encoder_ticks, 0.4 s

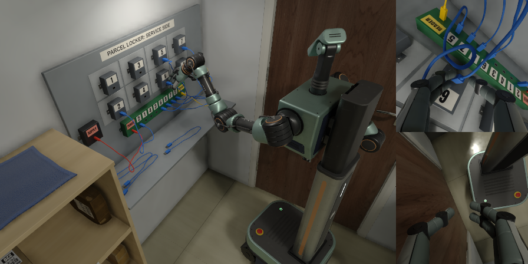R joints -50 5 136 2 -101 -77, 100 -258 664, -25 -4 -97, 14 99 -8, 27, tips 0 -23 145, 12 22 147, -12 21 146. L joints 63 -8 80 -16 -97 -46, 748 216 1123, 71 15 -69, -56 72 -42, 26, tips 0 21 145, 12 -19 146, -12 -27 149. Torso joints 620. Base. Camera -345 1012 1849, 59 -52 -62, -69 -72 -5
1480,2109,3600,2072,900,1167,27,0,-23,145,12,22,147,-12,21,146,2766,1958,2955,1863,940,1525,26,0,21,145,12,-19,146,-12,-27,149,620,0,0,2048

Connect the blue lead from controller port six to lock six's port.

1480,2109,3600,2072,900,1167,27,0,-23,145,12,22,147,-12,21,146,2769,1935,2947,1804,937,1551,22,0,21,145,12,-19,146,-12,-20,146,620,0,0,2048
